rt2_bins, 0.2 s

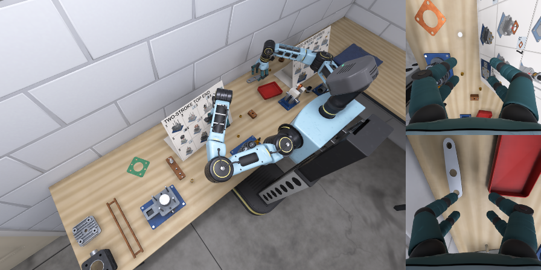R 549 -232 103, 0 0 -100, -99 11 0, 50, tips 19 -33 131, 19 33 131, -19 33 131, -19 -33 131. L 359 303 220, 0 0 -100, 100 -1 0, 53, tips 19 35 131, 19 -35 131, -19 -35 131, -19 35 131. Base. Camera 18 700 1068, 35 -31 -88, -60 -80 4

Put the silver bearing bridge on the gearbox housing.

0 145 112 120 128 128 128 142 128 128 128 128 128 128 128 128 128 128 128 128 128 128 128 128 128 128 134 128 128 128 128 128 128 128 128 128 128 128 128 128 128 128
